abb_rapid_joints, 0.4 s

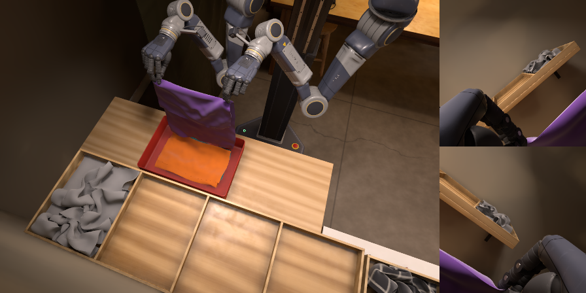R joints 28 20 37 130 46 -97 -35, 394 -409 410, 55 -6 -83, 83 -8 56, 0, tips 16 37 124, 24 47 125, 6 46 124, -10 43 56, -22 42 51. L joints -40 39 -39 106 -38 -97 46, 393 -164 419, 54 -13 -83, -80 20 -56, 0, tips 15 -40 124, 23 -43 123, 6 -49 125, -10 -43 56, -22 -41 51. Torso joints 711. Base. Camera 890 0 1092, -43 -17 -89, -34 94 -1
T_ROB_R: MoveAbsJ [28.1,20.3,37.3,129.8,45.9,-96.9,-35.1], vmax, fine, tool0;
T_ROB_R: g_MoveTo 0.0;
T_ROB_R: Set_thumb [15.9,37.2,124.2];
T_ROB_R: Set_index [24.4,47.1,124.7];
T_ROB_R: Set_middle [5.6,45.9,123.8];
T_ROB_R: Set_ring [-9.6,42.8,56.0];
T_ROB_R: Set_little [-21.8,41.8,50.6];
T_ROB_L: MoveAbsJ [-39.8,39.1,-39.0,106.3,-37.8,-97.5,46.4], vmax, fine, tool0;
T_ROB_L: g_MoveTo 0.0;
T_ROB_L: Set_thumb [14.6,-39.7,123.8];
T_ROB_L: Set_index [22.6,-43.3,123.2];
T_ROB_L: Set_middle [6.2,-49.0,125.3];
T_ROB_L: Set_ring [-9.6,-42.6,56.0];
T_ROB_L: Set_little [-21.5,-41.5,51.1];
Set_torso [711.4];
Set_base [0.0,0.0,0.0];

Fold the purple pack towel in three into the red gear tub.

T_ROB_R: MoveAbsJ [28.6,19.5,37.6,129.5,46.1,-97.4,-35.7], vmax, fine, tool0;
T_ROB_R: Set_thumb [21.1,79.8,98.8];
T_ROB_R: Set_index [15.4,26.4,113.8];
T_ROB_R: Set_middle [4.0,28.8,111.8];
T_ROB_R: Set_ring [-9.7,43.0,55.8];
T_ROB_R: Set_little [-21.4,41.4,51.0];
T_ROB_L: MoveAbsJ [-39.6,39.1,-40.4,105.8,-37.4,-98.4,47.6], vmax, fine, tool0;
T_ROB_L: Set_thumb [21.1,-80.1,98.9];
T_ROB_L: Set_index [16.4,-26.7,113.8];
T_ROB_L: Set_middle [3.4,-27.9,111.1];
T_ROB_L: Set_ring [-9.7,-42.8,55.9];
T_ROB_L: Set_little [-20.9,-40.6,51.8];
Set_base [0.1,-0.1,0.0];
